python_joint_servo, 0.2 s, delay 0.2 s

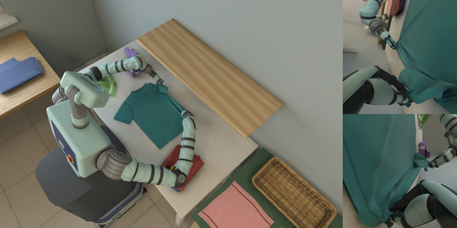R joints 54 52 -32 97 89 -59 -50, 633 -171 32, 63 0 -78, 0 100 0, 0, tips 12 30 105, 18 40 105, 3 40 105. L joints 63 44 -28 94 92 -77 -30, 638 118 84, 50 -1 -87, -7 100 -5, 0, tips 14 -37 105, 19 -49 105, 3 -41 106. Torso joints 143. Base. Camera 66 -651 1276, 34 39 -86, 76 -65 0
right.servo_j([0.935, 0.913, -0.551, 1.686, 1.560, -1.035, -0.875])
right.gripper.move(0.000)
right.move_thumb(0.012, 0.030, 0.105)
right.move_index(0.018, 0.040, 0.105)
right.move_middle(0.003, 0.040, 0.105)
left.servo_j([1.094, 0.762, -0.487, 1.633, 1.599, -1.337, -0.530])
left.gripper.move(0.000)
left.move_thumb(0.014, -0.037, 0.105)
left.move_index(0.019, -0.049, 0.105)
left.move_middle(0.003, -0.041, 0.106)
torso.move(0.143)
base.move(0.000, 0.000, 0.000)

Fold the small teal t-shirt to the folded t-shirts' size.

right.servo_j([0.893, 0.938, -0.542, 1.761, 1.522, -1.018, -0.838])
right.move_thumb(0.018, 0.068, 0.082)
right.move_index(0.014, 0.016, 0.090)
right.move_middle(0.005, 0.028, 0.098)
left.servo_j([1.033, 0.809, -0.486, 1.781, 1.568, -1.333, -0.462])
left.move_thumb(0.019, -0.076, 0.082)
left.move_index(0.016, -0.025, 0.093)
left.move_middle(0.005, -0.027, 0.098)
